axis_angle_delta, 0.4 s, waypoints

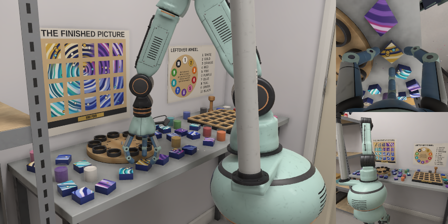R 289 126 890, -1 0 -100, -49 87 0, 62, tips 0 -39 146, 34 19 147, -34 19 146. Base. Camera -272 890 1297, 50 -83 -25, -85 -52 2

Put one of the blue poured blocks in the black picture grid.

position: 0.1 0.0 -1.5; rotation: 0.34 -0.94 -0.07 0.1; gripper: 3.4; thumb: 0.0 0.8 0.0; index: -0.9 -0.5 -0.1; middle: 0.9 -0.4 -0.1
